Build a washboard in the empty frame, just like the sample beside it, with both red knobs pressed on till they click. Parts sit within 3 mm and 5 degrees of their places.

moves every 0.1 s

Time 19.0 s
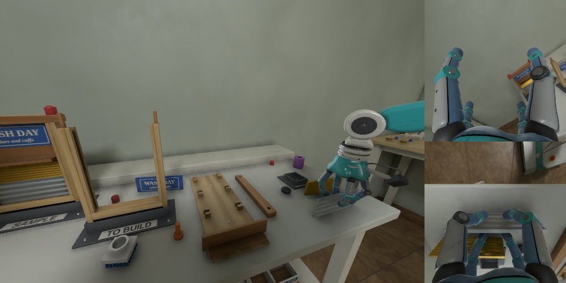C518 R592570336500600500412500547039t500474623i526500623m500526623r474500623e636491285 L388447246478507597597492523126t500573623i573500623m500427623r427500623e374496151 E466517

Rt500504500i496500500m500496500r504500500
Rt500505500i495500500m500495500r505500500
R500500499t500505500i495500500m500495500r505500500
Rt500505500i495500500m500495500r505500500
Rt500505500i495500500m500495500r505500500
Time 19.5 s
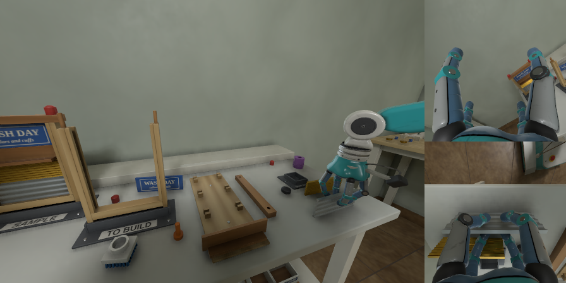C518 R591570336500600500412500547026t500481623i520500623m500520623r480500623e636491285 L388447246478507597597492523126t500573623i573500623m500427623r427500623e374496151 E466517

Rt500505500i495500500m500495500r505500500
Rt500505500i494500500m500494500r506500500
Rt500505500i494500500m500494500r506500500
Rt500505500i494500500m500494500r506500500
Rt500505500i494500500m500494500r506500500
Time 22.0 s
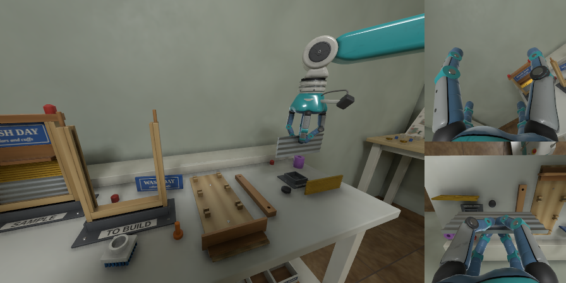C518 R563529349500600500412500547007t500490622i510500623m500511623r489500623e622469307 L388446246478507597597492523126t500573623i573500623m500427623r427500623e374495151 E466517

R474484504
R463478505
R455475505500499500500
R452475505e462508532
R452475504e460491529
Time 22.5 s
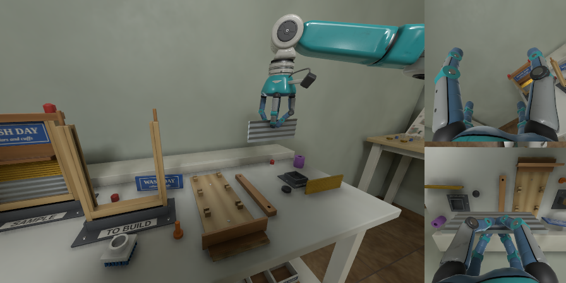C518 R541517352501600500412501547007t500490622i510500623m500511623r489500623e607480322 L388446246478507597597492523126t500573623i573500623m500427623r427500623e374494151 E466517

R452475502e460487525
R452476501e459484522 Le501501500
R452478500e458480518 Le500502501
R451479499e457480515
R451478498e455479512
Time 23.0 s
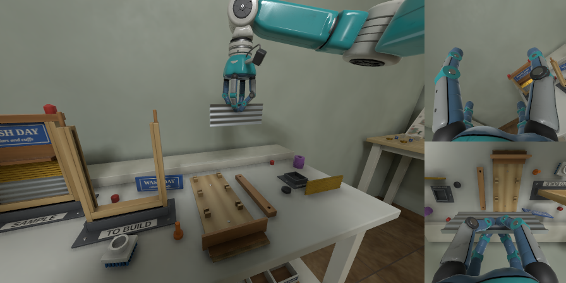C518 R517508353501600500412501547007t500490622i510500623m500511623r489500623e584471333 L388446246478507597597492523126t500573623i573500623m500427623r427500623e374496151 E466517

R451479498e454483509
R451480496e455482505
R451481495e453482502
R451481494e452486499
R451482492e452486495
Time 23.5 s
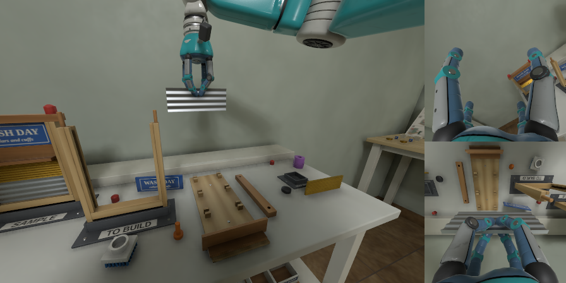C518 R486497350501600500412501547007t500490622i510500623m500511623r489500623e557462336 L388446246478507597597492523126t500573623i573500623m500427623r427500623e374495151 E466517

R451484491e451484491
R451484489e451484487
R451485486e451487483
R452487483
R453489479
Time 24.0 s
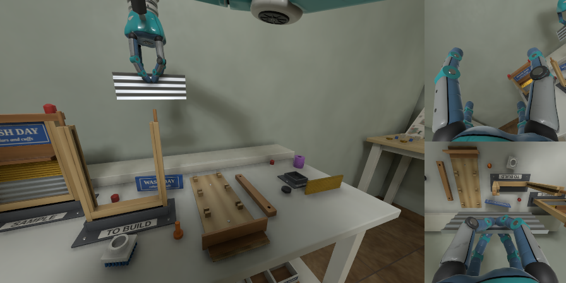C518 R459490343501600499412501547007t500490622i510500623m500511623r489500623e530454328 L388446246478507597597492523126t500573623i573500623m500427623r427500623e374495151 E466517

R459493474
R467497469
R478500472
R490501480
R497502486
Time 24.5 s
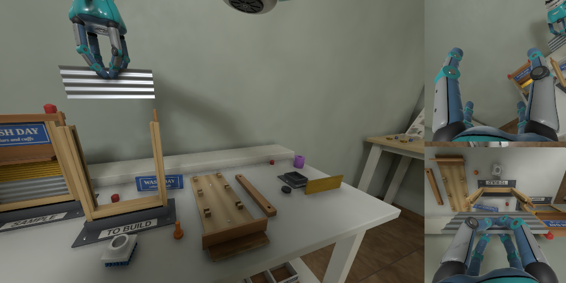C518 R446490330500600500412500547007t500490622i510500623m500511623r489500623e515453319 L388446246478507597597492523126t500573623i573500623m500427623r427500623e374495151 E466517

R499502489
R500501492
hold
hold
hold
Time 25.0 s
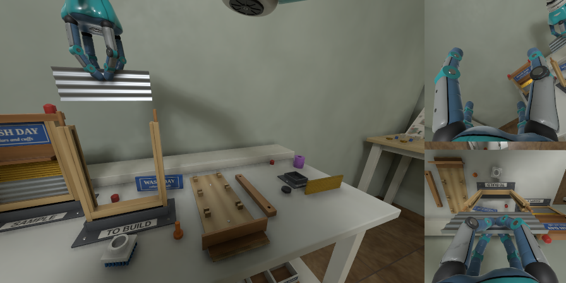C518 R445491328500600500412500547007t500490622i510500623m500511623r489500623e515454319 L388446246478507597597492523126t500573623i573500623m500427623r427500623e374495151 E466517

Re502493499
Re503487498
Re503484496
Re502485495
Re502486495
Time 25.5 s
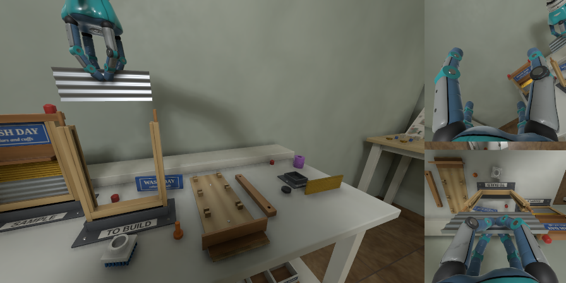C518 R445491328500600500411500547007t500490622i510500623m500511623r489500623e516448318 L388446246478507597597492523126t500573623i573500623m500427623r427500623e374495151 E466517

Re501488496
hold
hold
hold
R497505501501500500500
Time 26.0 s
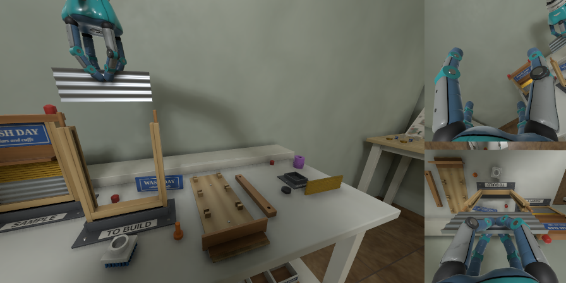C518 R445491328500600500411500546007t500490622i510500623m500511623r489500623e516445317 L388447246478507597597492523126t500573623i573500623m500427623r427500623e374496151 E466517

R494513502502500501500
R496520501
R499522500
R501519500
R501514499
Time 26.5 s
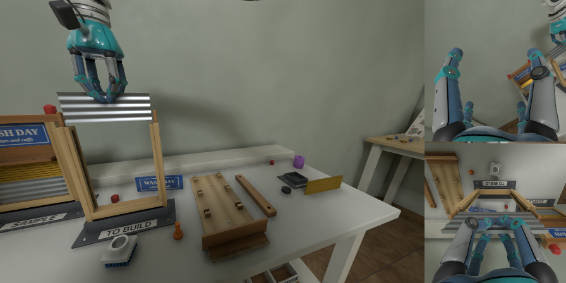C518 R443501328499600501411499546007t500490622i510500623m500511623r489500623e516450318 L388447246478507597597492523126t500573623i573500623m500427623r427500623e374496151 E466517

R501510499
R500510499e500502500
R500515500
R501522499
R501532499
